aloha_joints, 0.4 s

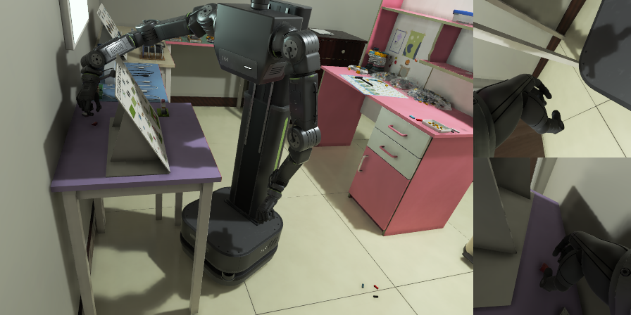R joints 42 65 -58 83 103 -46 -34, 511 -342 802, -11 16 -98, 81 59 0, 16, tips 14 20 90, 14 59 91, 6 37 62, -9 34 55, -18 33 50. L joints -4 21 -105 46 -47 -64 119, 67 241 426, 2 42 -91, -97 23 8, 16, tips 14 -20 91, 14 -60 92, 6 -37 62, -8 -34 55, -18 -33 50. Torso joints 703. Base. Camera 991 787 1361, -66 -55 -51, -69 71 13
[-0.071, 0.363, -1.839, 0.808, -0.813, -1.115, 2.082, 0.19, 0.014, -0.020, 0.091, 0.014, -0.060, 0.092, 0.006, -0.037, 0.062, -0.008, -0.034, 0.055, -0.018, -0.033, 0.050, 0.725, 1.136, -1.015, 1.445, 1.801, -0.805, -0.588, 0.20, 0.014, 0.020, 0.090, 0.014, 0.059, 0.091, 0.006, 0.037, 0.062, -0.009, 0.034, 0.055, -0.018, 0.033, 0.050, 0.703, 0.000, 0.000, 0.000]

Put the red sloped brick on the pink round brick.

[-0.072, 0.362, -1.840, 0.805, -0.814, -1.115, 2.083, 0.20, 0.014, -0.019, 0.091, 0.014, -0.059, 0.092, 0.006, -0.036, 0.061, -0.008, -0.034, 0.056, -0.018, -0.033, 0.050, 0.704, 1.063, -0.997, 1.330, 1.863, -0.814, -0.633, 0.20, 0.014, 0.019, 0.090, 0.014, 0.059, 0.091, 0.006, 0.036, 0.062, -0.009, 0.034, 0.055, -0.017, 0.033, 0.050, 0.703, 0.000, 0.000, 0.000]
